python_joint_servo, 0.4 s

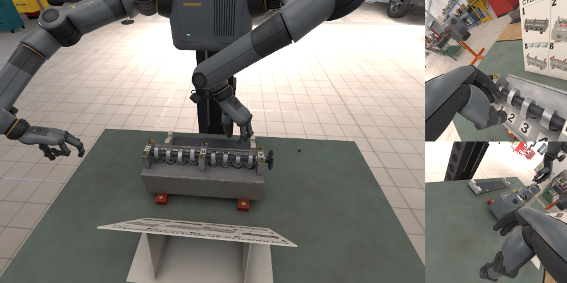R joints 40 72 -66 49 -51 88 43, 474 -460 185, 1 0 -100, -34 94 0, 72, tips 17 2 124, 28 91 125, 6 91 125, -13 40 67. L joints 95 39 -109 116 -109 90 -21, 387 104 223, 0 0 -100, -49 -87 0, 26, tips 17 -26 124, 25 -68 125, 6 -68 124, -13 -40 67. Torso joints 830. Base. Camera 912 87 704, -72 -8 -69, -9 100 -2
right.servo_j([0.695, 1.253, -1.143, 0.848, -0.898, 1.539, 0.758])
right.gripper.move(0.072)
right.move_thumb(0.017, 0.002, 0.124)
right.move_index(0.028, 0.091, 0.125)
right.move_middle(0.006, 0.091, 0.125)
right.move_ring(-0.013, 0.040, 0.067)
left.servo_j([1.664, 0.676, -1.903, 2.017, -1.908, 1.565, -0.359])
left.gripper.move(0.026)
left.move_thumb(0.017, -0.026, 0.124)
left.move_index(0.025, -0.068, 0.125)
left.move_middle(0.006, -0.068, 0.124)
left.move_ring(-0.013, -0.040, 0.067)
torso.move(0.830)
base.move(0.000, 0.000, 0.000)

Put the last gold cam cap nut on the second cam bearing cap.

right.servo_j([0.695, 1.255, -1.143, 0.851, -0.899, 1.537, 0.760])
right.move_thumb(0.017, 0.003, 0.124)
right.move_ring(-0.013, 0.040, 0.066)
left.servo_j([1.581, 0.905, -2.037, 2.192, -1.958, 1.545, -0.122])
left.gripper.move(0.025)
left.move_middle(0.006, -0.067, 0.125)
left.move_ring(-0.013, -0.040, 0.066)
